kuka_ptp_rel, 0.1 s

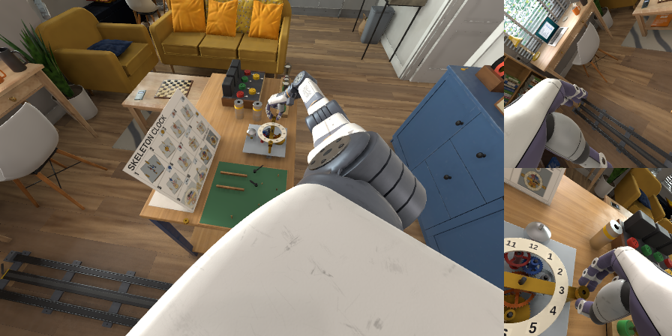R joints 29 54 8 28 76 -64 -72, 475 -712 105, 0 0 -100, 98 19 0, 17, tips 15 30 125, 24 63 125, 6 62 125, -10 41 66, -22 39 60. L joints 95 43 -68 113 68 -97 64, 539 151 493, 0 0 -100, -100 0 0, 96, tips 15 12 123, 21 -106 124, 4 -106 125, -13 -107 122, -28 -104 102. Torso joints 837. Base. Head -52 55. Camera 95 -57 738, 36 -45 -82, -78 -62 0

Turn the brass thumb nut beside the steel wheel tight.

R: PTP_REL {A1 0.09, A2 -0.01, A3 -0.03, A4 -0.10, A5 -0.02, A6 0.00, A7 -0.05}
R: GRIP(0.7)
R: SET_middle({middle_x 0.0, middle_y -2.1, middle_z 0.2})
